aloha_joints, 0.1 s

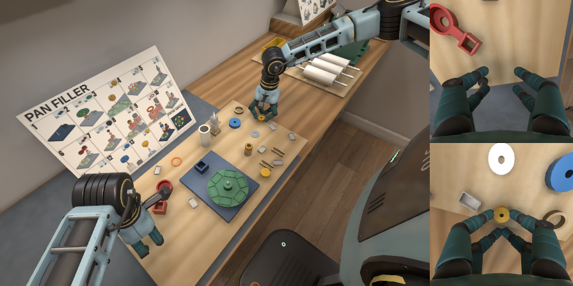R joints 85 55 -111 96 -96 65 -155, 470 -280 27, 0 0 -100, 95 31 0, 22, tips 19 -18 131, 19 20 131, -19 7 131, -19 -5 131. L joints 73 66 -89 112 -102 79 -145, 429 281 85, 0 0 -100, -98 19 0, 40, tips 18 28 131, 19 -28 131, -19 -29 131, -19 28 131. Torso joints 718. Base. Camera 204 262 608, 43 -43 -79, -74 -67 -3
[1.277, 1.159, -1.546, 1.948, -1.775, 1.386, -2.523, 0.36, 0.018, 0.028, 0.131, 0.019, -0.028, 0.131, -0.019, -0.029, 0.131, -0.019, 0.028, 0.131, 1.483, 0.961, -1.946, 1.673, -1.672, 1.130, -2.711, 0.20, 0.019, -0.018, 0.131, 0.019, 0.020, 0.131, -0.019, 0.007, 0.131, -0.019, -0.005, 0.131, 0.718, 0.000, 0.000, 0.000]

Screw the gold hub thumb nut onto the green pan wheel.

[1.277, 1.159, -1.546, 1.949, -1.776, 1.386, -2.520, 0.36, 0.018, 0.028, 0.131, 0.019, -0.028, 0.131, -0.019, -0.029, 0.131, -0.019, 0.028, 0.131, 1.483, 0.961, -1.946, 1.673, -1.672, 1.130, -2.711, 0.04, 0.019, -0.002, 0.124, 0.019, -0.005, 0.119, -0.019, -0.019, 0.115, -0.019, 0.021, 0.115, 0.718, 0.000, 0.000, 0.000]
